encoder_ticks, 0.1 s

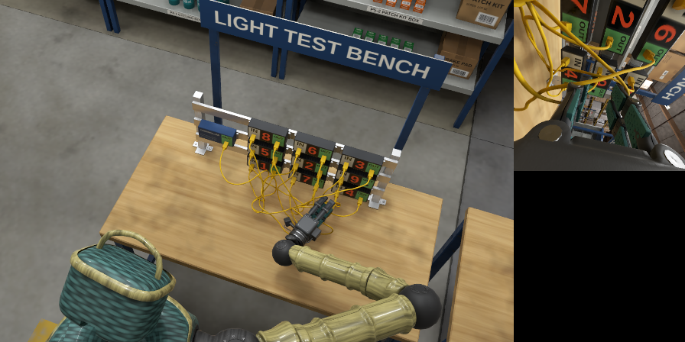R joints 69 65 70 119 -27 95 29, 709 -451 1010, 84 -54 0, 0 0 100, 38. Torso joints 812. Base. Camera -192 -264 2591, 54 4 -84, 11 -99 3
2828,2791,2847,3398,1741,3123,2374,38,812,0,0,2048

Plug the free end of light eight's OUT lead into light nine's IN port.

2824,2796,2836,3421,1729,3147,2374,38,813,0,0,2048
